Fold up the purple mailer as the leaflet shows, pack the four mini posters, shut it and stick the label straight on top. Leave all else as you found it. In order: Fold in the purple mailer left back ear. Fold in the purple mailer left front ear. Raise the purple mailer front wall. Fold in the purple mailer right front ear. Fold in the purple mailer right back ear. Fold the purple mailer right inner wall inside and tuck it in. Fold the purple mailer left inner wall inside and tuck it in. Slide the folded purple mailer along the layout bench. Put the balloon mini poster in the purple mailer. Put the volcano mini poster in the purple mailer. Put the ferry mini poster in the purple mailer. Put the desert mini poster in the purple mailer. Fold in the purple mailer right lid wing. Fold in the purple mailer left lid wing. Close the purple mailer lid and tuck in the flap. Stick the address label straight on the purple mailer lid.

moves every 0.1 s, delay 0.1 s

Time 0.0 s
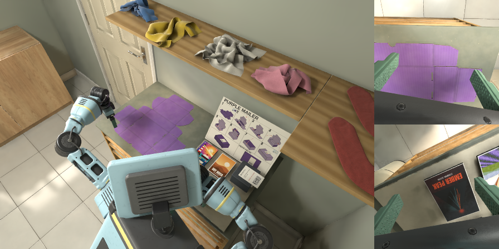C552 R512763347500600500440500580110e565722292 L388757457499600500439500579110e370707383

hold
R500498500 L500498500e502496499
R500493500e500502503 L500494500e505486498
R499487500e500501504 L499488499e507477497
R499483500e499495503 L499482499e507472497
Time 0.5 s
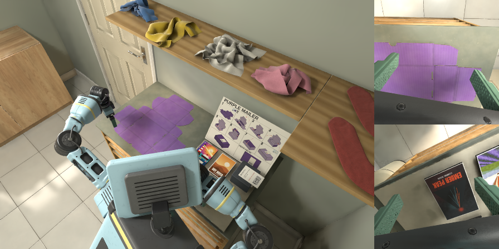C552 R512760347500600500440500580110e565722293 L388755457499600500439500579110e371704382

R500478499e498489502 L500477500e508470497
R500474500e497486501 L500474501e508469498
R500476500500500499500e497485501 L500476500e506471498
R500478500e497484500 L500478500500500499500e504473498
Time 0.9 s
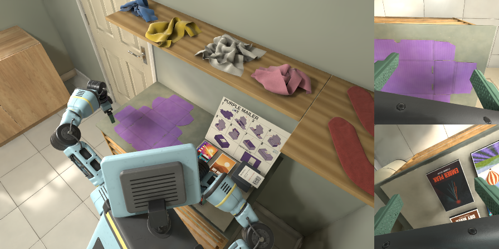C552 R512750347500600501440499580110e564718294 L388744457499600500439500580110e375691381

R500477500e497482499 L500477500e504474498
R500479500e498483499 L500479500e503475498
R500478500501500500500e498483499 L500479500e503475499
R500478500e498482499 L500478500e503475499
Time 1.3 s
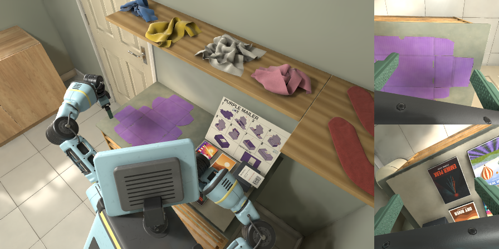C552 R512740347500600501440500580110e563710294 L388735457500600500439500580110e377679381

R500478500e497481499 L500478500501500500500e503475498
R500479500e497481499 L499479500e503475498
R500479500e496481499 L499479500e503476499
R500482500e497483499 L500481500e502478500
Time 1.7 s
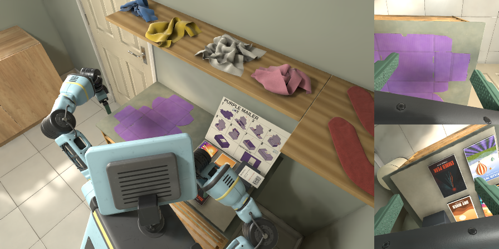C552 R512730347500600501440499580110e562702293 L388725457500600501439500580110e378668380

R500482500e497483499 L500481500e502477501
R500481500e496483498 L500481500e503475501
R500483500e496483498 L500483500e504475501
R500489500e497487497 L501489500499500501500e503477503
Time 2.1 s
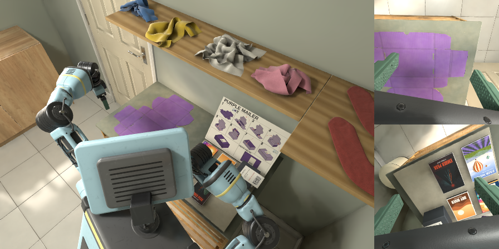C552 R512722347501600501440499580110e560694292 L387716457500600501439499580110e379658380

R501496501499500501500e499496499 Le505485503
R501501501e500501500 L501500501
Re500505502
hold
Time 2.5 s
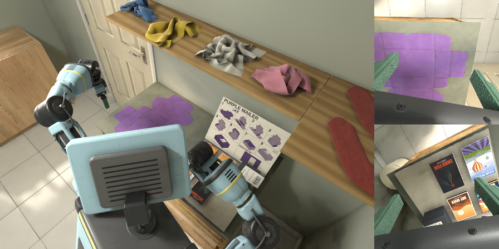C552 R512721347499600500440500580110e560692292 L388715457499600499439500580110e381651381

hold
hold
B500501500
B499503501
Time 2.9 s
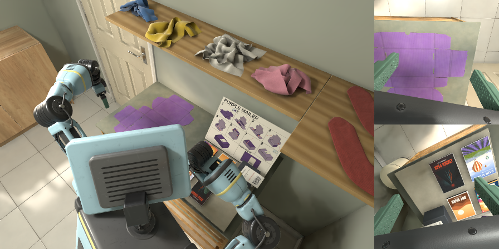C552 R512721347500600500440500580110e560692292 L388715457499600500439500580110e381651381

B499505501
B498508502
B497511503
B497514503
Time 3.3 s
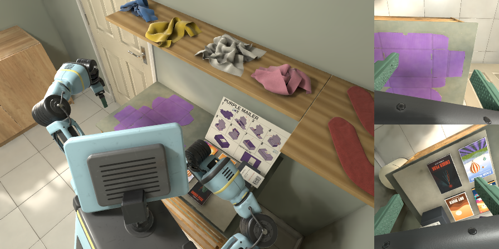C552 R510720349500600500439499579110e558692294 L385715459499600500439500579110e379651382

B496516504
B495518505
B495521505
B495523505
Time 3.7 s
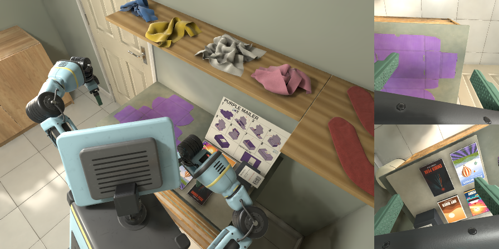C552 R503720354500600500438499579110e552692300 L376715463499600500438500578110e372651386

B494525506
B493527507
B493529507
B492531507
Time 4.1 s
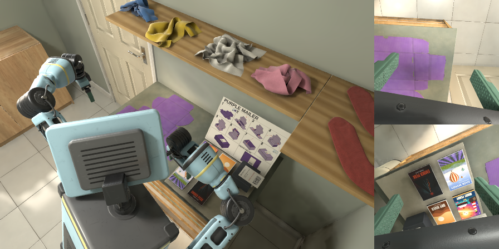C552 R492720363500600500437499577110e543692309 L364715469499600500437500577110e361651392

B492532508
B491534509
B491535509
B491536508
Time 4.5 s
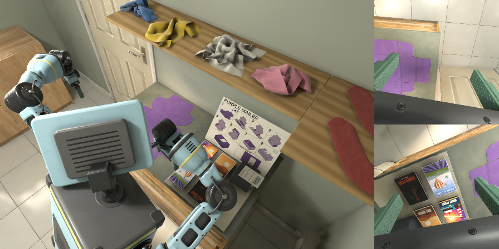C552 R478720373500600500435499576110e530692320 L347715476499600500435500576110e347651398

B491537509
B491538509
B490539509
B490539510
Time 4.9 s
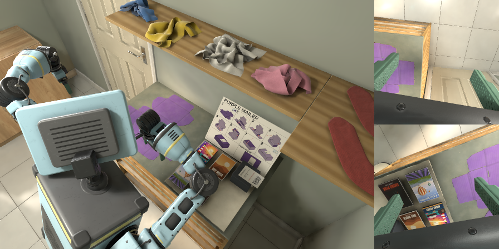C552 R462720385500600500433499574110e516692333 L328715484499600500433500574110e330651406

B490539510
B490539509
B490539509
B491539510
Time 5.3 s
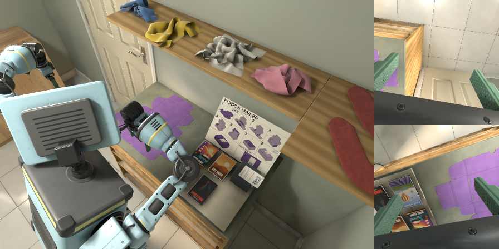C552 R445720396500600500431499572110e500692346 L308715491499600500430500572110e312651414

B491538510
B491537509
B491536508
B491535508
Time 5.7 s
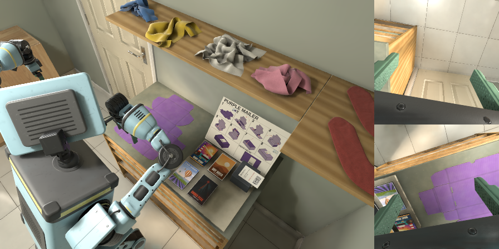C552 R428720407500600500429500570110e485692358 L289715498499600500428500570110e295651420

B491534508
B492533508
B493530508
B493529507
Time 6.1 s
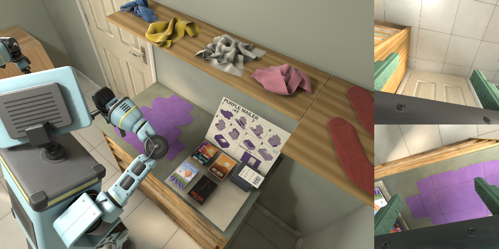C552 R412720416500600500427500568110e470692368 L271715503500600500427500568110e279651426

B493527507
B493525506
B494523506
B495520505
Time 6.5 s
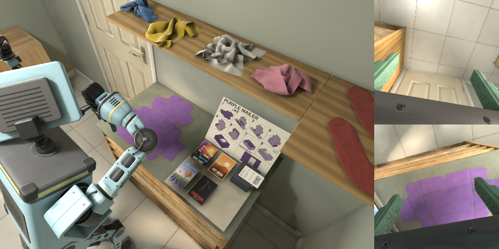C552 R400720422500600500425500567110e459692377 L257715507500600500425500566110e266651430

B496518504
B496516504
B497513503
B498511503
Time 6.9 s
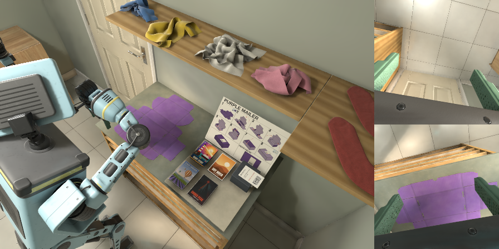C552 R392720427500600500425500566110e451692382 L248715509499600500424500565110e257651433

B498508502
B498505501
B499503500
hold
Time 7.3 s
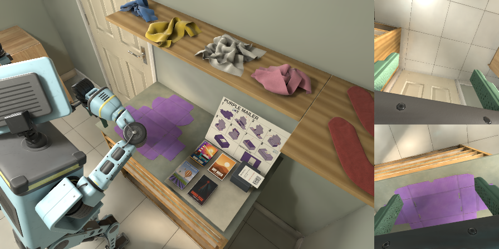C552 R389720428500600500424500565110e447692384 L244715510500600500424500565110e253651434

hold
hold
hold
R498500499500501501500
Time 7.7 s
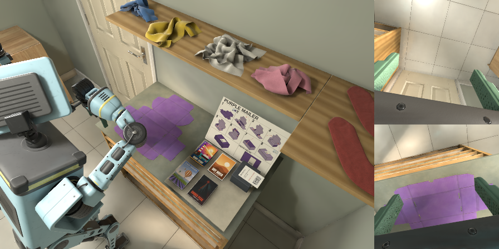C552 R389720428500600500424499565110e447692385 L244715510499600500424500565110e253651434

R496501499499502503500
R494501499499502505500e502502499
R491501498499503507500e503501498
R488501497498505509500e504501497
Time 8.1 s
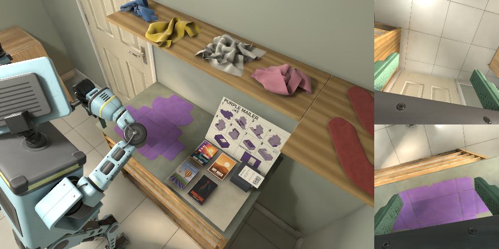C552 R387721428494600499426496567110e447693384 L244715510499600500424500565110e253651434

R486501496497506511500e505503497
R484499496496507513500e506503496
R482498495495509515500e506503496
R479495495494510516500e506504496
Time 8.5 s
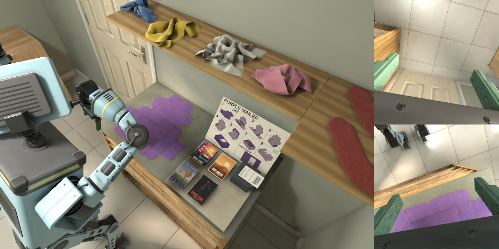C552 R380720426476597496435487575110e449694383 L244715510499600500424500565110e253651434

R478493494492511518500e507507496
R477490495491513520500e509507494
R476486496489514521500e509505493
R477481496487515522500e509507493
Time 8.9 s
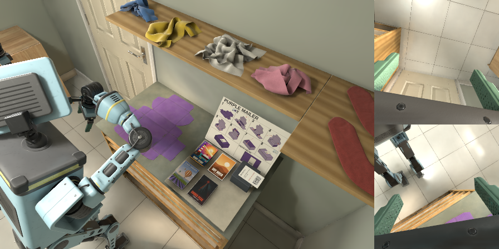C552 R370717424449585491455482587110e452696381 L244715510499600500424500565110e253651434

R478476498485517524500e510510493
R480472501482519525500e510509492
R483468504480519525500e510507491
R487464508478519527500e510508491
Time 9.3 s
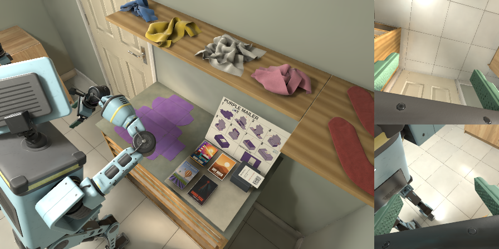C552 R361705424420559491485494599110e456699378 L244714510500600500424500565110e253651434

R493462512475520528500e511510490
R500460517472521528500e511512490
R507460523470520529500e510511490
R515462528468520530500e510511489
